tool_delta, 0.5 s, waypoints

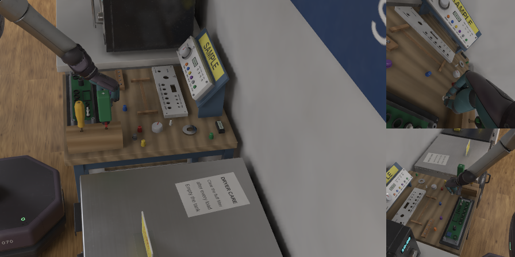R -248 1122 1432, 3 98 -18, 99 0 15, 0, tips 15 33 125, 17 51 126, 6 44 71, -10 41 63, -22 40 57. Base. Camera 1209, 3 65 76, 100 -5 0

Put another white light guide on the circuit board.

R563416517498501494501t501506498i500499500m500500500r500500501l500500500 B500500500
